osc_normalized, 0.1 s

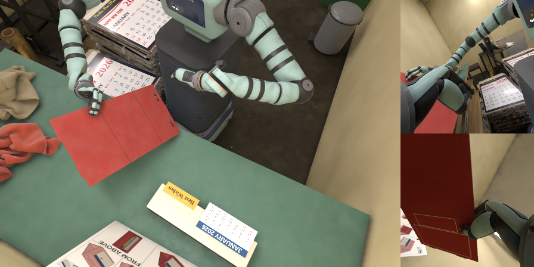R 629 61 209, 72 69 4, -48 46 75, 0, tips 13 33 103, 17 43 105, 5 43 103. L 325 146 132, -18 -47 -87, -43 83 -35, 0, tips 17 -37 68, 14 -40 105, 5 -36 63. Base. Camera 769 545 904, -36 -24 -90, -60 80 2

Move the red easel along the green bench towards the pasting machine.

[-0.003, 0.002, -0.009, 0.000, 0.069, -0.028, 1.00, 0.000, 0.000, 0.000, 0.000, 0.000, 0.000, 0.000, 0.000, 0.000, 0.042, 0.052, -0.012, -0.033, 0.025, 0.056, 1.00, 0.000, 0.000, 0.000, 0.000, 0.000, 0.000, 0.000, 0.000, 0.000, 0.000, 0.000, 0.000]
